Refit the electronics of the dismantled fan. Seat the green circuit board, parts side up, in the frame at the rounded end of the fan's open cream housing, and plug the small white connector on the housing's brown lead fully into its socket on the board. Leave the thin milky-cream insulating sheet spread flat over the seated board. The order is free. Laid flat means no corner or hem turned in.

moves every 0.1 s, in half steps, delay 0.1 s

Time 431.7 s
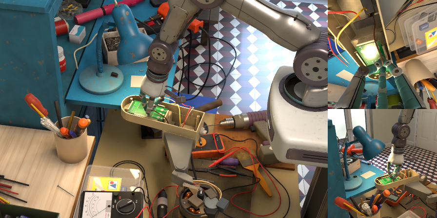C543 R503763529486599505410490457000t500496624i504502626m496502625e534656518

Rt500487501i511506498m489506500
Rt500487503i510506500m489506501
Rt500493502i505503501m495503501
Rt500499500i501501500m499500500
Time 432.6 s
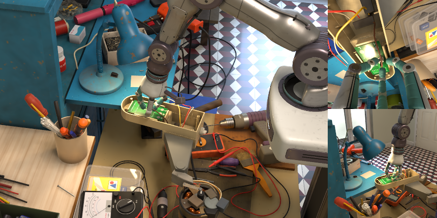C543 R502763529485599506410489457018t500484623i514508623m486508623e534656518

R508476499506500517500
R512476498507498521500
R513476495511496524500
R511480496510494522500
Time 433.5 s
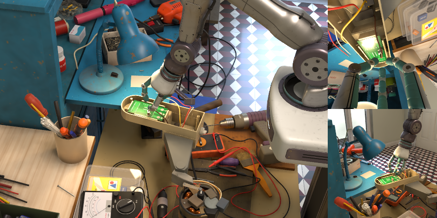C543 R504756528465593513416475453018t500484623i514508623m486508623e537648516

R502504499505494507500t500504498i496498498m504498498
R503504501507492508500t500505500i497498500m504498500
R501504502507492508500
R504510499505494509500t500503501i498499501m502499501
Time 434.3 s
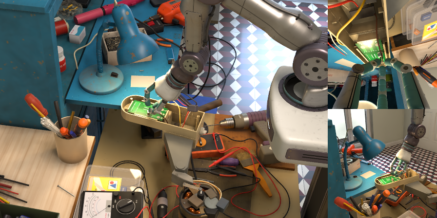C543 R505760527455588516421470446009t500490623i510506623m490506623e535653517

R514516497501500502500
R511516496t500502499m503498498
R508516497m502499499
R506518500t500501500
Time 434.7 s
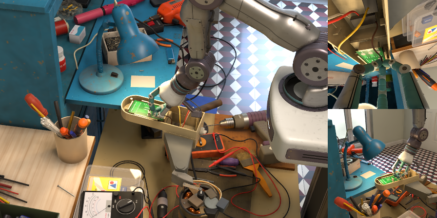C543 R508763527453587517422469446002t500492622i507504621m493504622e533657517

R504514501
R503498503
R503480503
R504470505t500499501i501501501m500500501
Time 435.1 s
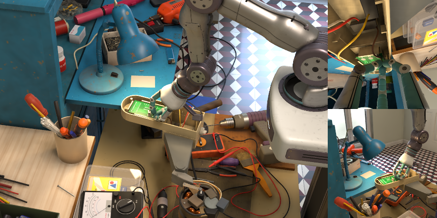C543 R508765526453587517422469446002t500493622i507504621m493504622e533659518

R503466508t500497501i502501502m498501502
R501464510502500499500
R500466511
R501478508
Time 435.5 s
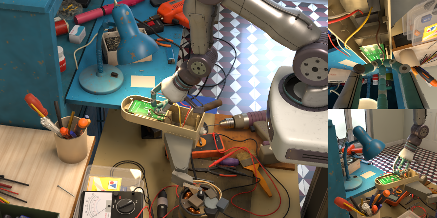C543 R509758528454587518422469446005t500491623i508505623m492504623e536652518

hold
R501498502
hold
R502498506504496499500t500496500i503502500m496502500
R508498523520472495500
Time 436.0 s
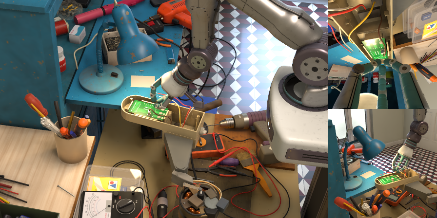C543 R509756528454587518422470446006t500490623i509505623m492505623e537649517

R513498542539446491500t500495500i505503500m495503500
R515498556550432487500t500495500i505503500m495503500
R514500565554432485500t500495500i505503500m495503500
R511502573553442488500t500496500i504502500m496502500
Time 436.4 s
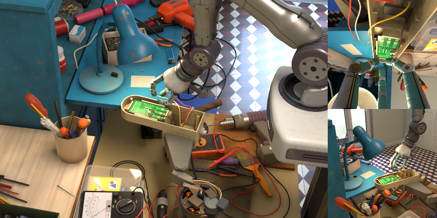C543 R510755535452585523443490419017t500484623i513508623m487507623e539650522

R503504582548454492500
R496506586542468494500
R493508587537478496500
R489510584535482498500
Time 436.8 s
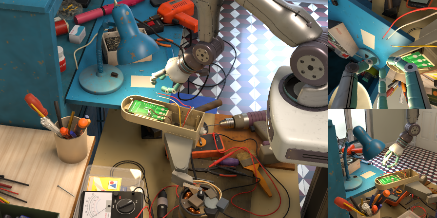C543 R510756551448579534474524406025t500481623i517510623m484510623e541654531

R485514579534484499500
R479520567525488498500
R469526551515492499500
R464532536506496500500
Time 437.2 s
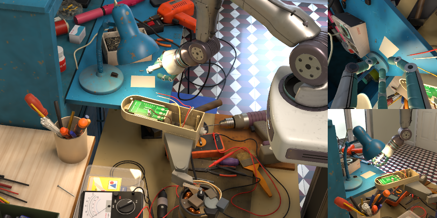C543 R506759567445571544485544411025t500480623i517510623m483510623e543662538

R464532523502498499500
R477520512500498500500
hold
hold
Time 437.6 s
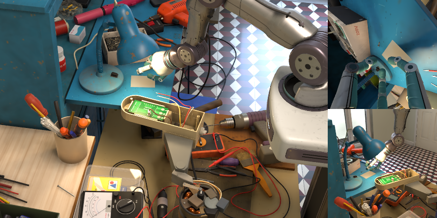C543 R499765573444570545488547412025t500480623i517510623m483510623e541670539

R502498499
R500500500
R494506502
R490512501500498500500
R490514501
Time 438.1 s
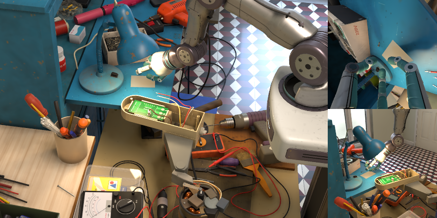C543 R498766573444570545488547412025t500480623i517510623m483510623e541671539

R494514500
R497514499
R502510499
R515506499497506503500
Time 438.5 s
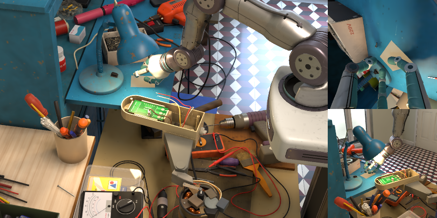C543 R497769573444570544489547412025t500480623i517510623m483510623e540674539

R528502501492514507500
R534502501490518508500i502501501
R534500501490518508500
R534500501491516510500i504502501
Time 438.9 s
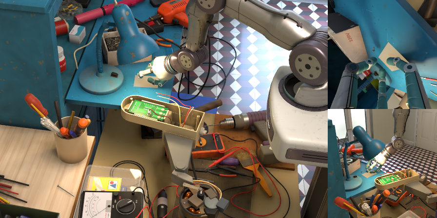C543 R501769573445570546480542411023t500480623i515508622m483510623e541674541

R536500500491518510500i504502501
R536502500490518508500
R534502501490516508500i505503502
R534502501492516507500
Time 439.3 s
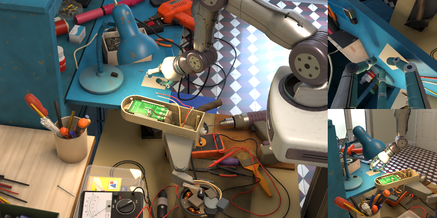C543 R508769573446570548467535412024t500480623i515509622m483510623e543673542

R536502500493518509500i506503502
R537502502491518510500
R532502501492516507500i507504502
R522500501495510504500
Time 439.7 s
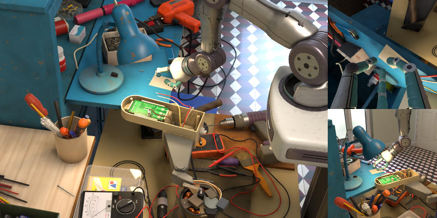C543 R515769573448570550454527415024t500480623i515509623m483510623e545673545

Ri507504502
hold
hold
hold
R502490499
